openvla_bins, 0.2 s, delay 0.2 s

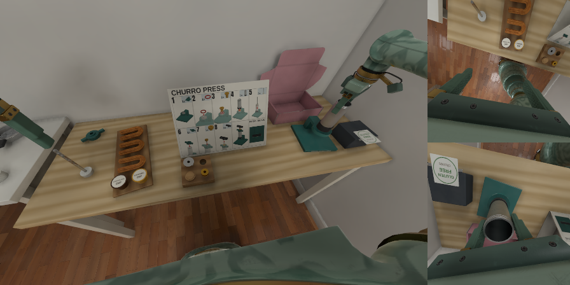R 511 -141 577, 0 62 78, -83 43 -34, 53. L -377 9 260, 0 63 78, 97 -19 15, 110. Base. Camera 1367, 0 -62 -78

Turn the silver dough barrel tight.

128 128 128 128 124 123 158 128 128 128 128 128 128 255 128 128 128
